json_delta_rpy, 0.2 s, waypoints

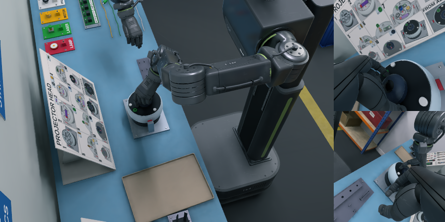R 429 -221 167, 0 0 -100, -18 98 0, 9, tips 12 24 104, 12 55 106, 5 37 62, -8 34 55, -18 33 50. L 460 6 105, -2 -1 -100, -91 -41 2, 40, tips 13 -3 105, 13 -76 105, 5 -37 62, -8 -34 55, -18 -33 49. Base. Camera 598 774 1202, -15 -53 -83, -96 28 0

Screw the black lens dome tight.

{"right": {"position": {"x": -0.3, "y": 0.8, "z": 0.4}, "rotation": {"roll": -0.3, "pitch": -0.3, "yaw": 0.3}, "grip": 0.11, "thumb": {"thumb_x": -0.1, "thumb_y": 0.1, "thumb_z": 0.0}, "index": {"index_x": -0.4, "index_y": 0.5, "index_z": -0.1}, "middle": {"middle_x": -0.1, "middle_y": 0.0, "middle_z": 0.1}, "ring": {"ring_x": -0.1, "ring_y": 0.3, "ring_z": -0.6}, "little": {"little_x": -0.2, "little_y": 0.4, "little_z": -0.4}}, "left": {"position": {"x": 1.8, "y": 0.8, "z": 2.4}, "rotation": {"roll": 0.6, "pitch": -1.2, "yaw": 55.7}, "grip": 0.36, "thumb": {"thumb_x": 0.1, "thumb_y": -9.3, "thumb_z": 0.0}, "index": {"index_x": 0.0, "index_y": 6.0, "index_z": 0.0}, "ring": {"ring_x": 0.0, "ring_y": -0.1, "ring_z": -0.5}, "little": {"little_x": 0.1, "little_y": 0.0, "little_z": 0.1}}, "base": {"forward": -0.1, "left": -0.1, "turn_left": 0.0}}
